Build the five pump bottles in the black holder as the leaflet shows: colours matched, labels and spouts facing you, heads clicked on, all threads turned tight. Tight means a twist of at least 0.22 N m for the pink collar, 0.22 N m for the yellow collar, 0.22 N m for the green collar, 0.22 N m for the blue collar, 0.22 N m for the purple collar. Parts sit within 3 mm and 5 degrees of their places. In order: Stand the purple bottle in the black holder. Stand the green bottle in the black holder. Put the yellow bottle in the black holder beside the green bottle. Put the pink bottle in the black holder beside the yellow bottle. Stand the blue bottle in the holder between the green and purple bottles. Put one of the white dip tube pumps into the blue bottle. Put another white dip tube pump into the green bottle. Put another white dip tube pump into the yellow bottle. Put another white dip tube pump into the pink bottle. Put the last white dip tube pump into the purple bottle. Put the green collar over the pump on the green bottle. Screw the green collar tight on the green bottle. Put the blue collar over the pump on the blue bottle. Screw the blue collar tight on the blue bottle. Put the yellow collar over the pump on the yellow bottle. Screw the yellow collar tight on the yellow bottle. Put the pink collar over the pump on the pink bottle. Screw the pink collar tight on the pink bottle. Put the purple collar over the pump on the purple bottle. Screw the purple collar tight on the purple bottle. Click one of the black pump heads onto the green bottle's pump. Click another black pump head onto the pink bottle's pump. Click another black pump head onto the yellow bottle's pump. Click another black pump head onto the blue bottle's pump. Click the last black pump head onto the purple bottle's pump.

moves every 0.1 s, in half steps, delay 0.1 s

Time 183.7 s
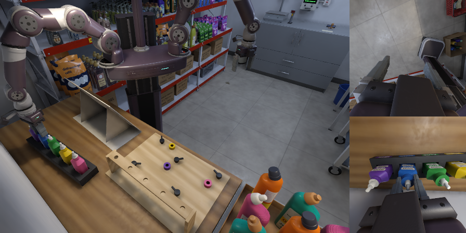C539 R344658412500600500591500458032e368540437 L594618506499600500407499463094e549508512

hold
R501498502500502500522
hold
hold
hold
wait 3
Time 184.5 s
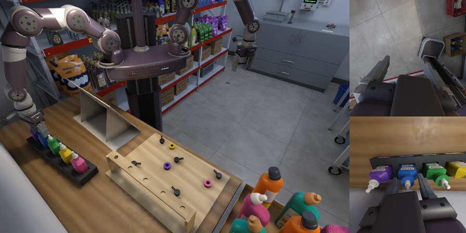C539 R344658413500600500591500458054e368540437 L594618506499600500407499463094e549508512

hold
R500496500
R500486500
R501472502
R501452502
R504438502500498500500
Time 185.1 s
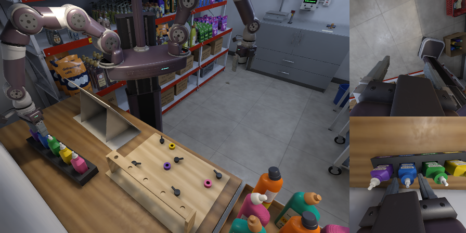C539 R344655412500600500590500457054e368538437 L594618506499600500407499463094e549508512

R521438499500480500500
R544450495500456500500
R573472491501426497500
R595492488501402497500
R607504488502390499500
